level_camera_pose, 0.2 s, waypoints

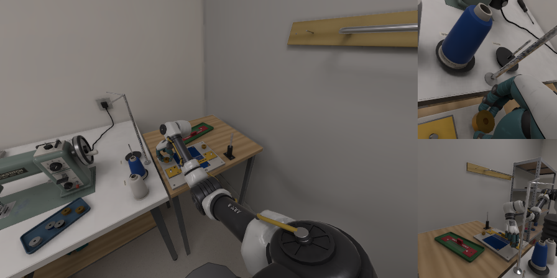R -229 523 553, 0 100 0, -98 0 19, 25, tips 15 26 124, 24 66 126, 6 67 125, -9 40 59, -21 40 54. Base. Head -38 35. Camera 567, 0 58 82, 100 0 0
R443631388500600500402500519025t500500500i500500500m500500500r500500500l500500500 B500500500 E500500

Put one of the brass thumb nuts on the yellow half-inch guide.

R446630383500600501400500503010t501515496i499492498m500493498r500501498l500500499
